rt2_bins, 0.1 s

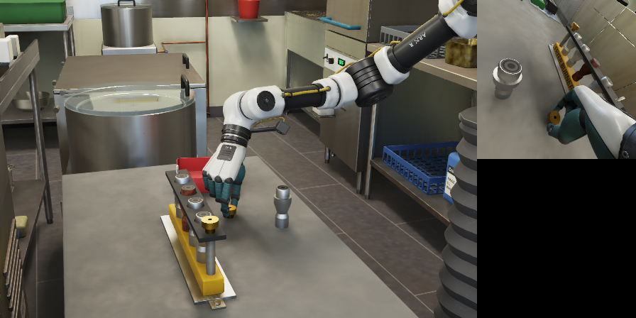R 440 -464 22, 0 0 -100, 86 51 0, 15, tips 15 26 124, 15 66 126, 7 45 63, -11 43 56, -22 42 51. Base. Camera 1088 447 538, -56 -76 -34, -81 59 0

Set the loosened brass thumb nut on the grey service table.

0 128 128 129 128 128 128 190 128 123 128 128 133 128 128 126 130 128 126 131 128 126 129 128 128 128
